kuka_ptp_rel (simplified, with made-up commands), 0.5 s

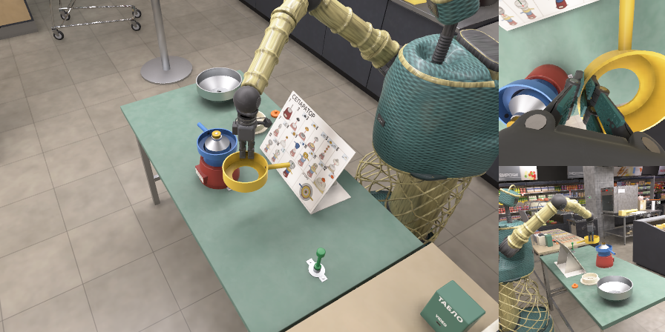R joints 129 5 50 85 -43 -65 70, 767 117 233, 0 1 -100, 26 97 1, 7. Torso joints 542. Base. Camera 939 1122 1192, -12 -69 -71, -98 17 0

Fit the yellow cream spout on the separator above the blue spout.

PTP_REL {A1 4.03, A2 0.98, A3 -3.84, A4 0.60, A5 4.61, A6 -0.02, A7 14.99}
GRIP(0.1)
